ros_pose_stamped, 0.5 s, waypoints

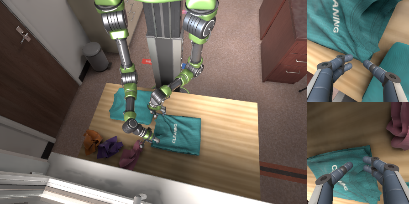R 572 43 862, 3 27 -96, -14 -95 -27, 24, tips 0 -21 146, 12 20 147, -12 20 147. L 368 44 862, -1 28 -96, 25 -93 -27, 24, tips 0 21 145, 12 -20 147, -12 -20 146. Base. Camera 822 232 2022, -41 -20 -89, -22 97 -11
right_pose: {position: {x: 0.5716, y: 0.0432, z: 0.8621}, orientation: {x: -0.988, y: 0.074, z: -0.004, w: 0.138}}
right_gripper: {position: 0.0236}
right_thumb: {thumb_x: 0.0000, thumb_y: -0.0207, thumb_z: 0.1455}
right_index: {index_x: 0.0115, index_y: 0.0200, index_z: 0.1465}
right_middle: {middle_x: -0.0115, middle_y: 0.0200, middle_z: 0.1465}
left_pose: {position: {x: 0.3681, y: 0.0438, z: 0.8618}, orientation: {x: -0.982, y: -0.124, z: -0.015, w: 0.140}}
left_gripper: {position: 0.0240}
left_thumb: {thumb_x: 0.0000, thumb_y: 0.0211, thumb_z: 0.1453}
left_index: {index_x: 0.0115, index_y: -0.0199, index_z: 0.1466}
left_middle: {middle_x: -0.0115, middle_y: -0.0200, middle_z: 0.1465}
base: {forward: 0.0000, left: 0.0000, turn_left: 0.000}

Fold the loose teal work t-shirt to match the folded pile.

right_pose: {position: {x: 0.5717, y: 0.0415, z: 0.8482}, orientation: {x: -0.996, y: 0.085, z: -0.003, w: 0.002}}
right_gripper: {position: 0.0234}
right_thumb: {thumb_x: 0.0000, thumb_y: -0.0208, thumb_z: 0.1455}
right_index: {index_x: 0.0115, index_y: 0.0201, index_z: 0.1465}
right_middle: {middle_x: -0.0115, middle_y: 0.0204, middle_z: 0.1465}
left_pose: {position: {x: 0.3668, y: 0.0397, z: 0.8475}, orientation: {x: -0.992, y: -0.124, z: 0.000, w: 0.002}}
left_gripper: {position: 0.0238}
left_thumb: {thumb_x: 0.0000, thumb_y: 0.0212, thumb_z: 0.1452}
left_index: {index_x: 0.0115, index_y: -0.0203, index_z: 0.1465}
left_middle: {middle_x: -0.0115, middle_y: -0.0204, middle_z: 0.1464}
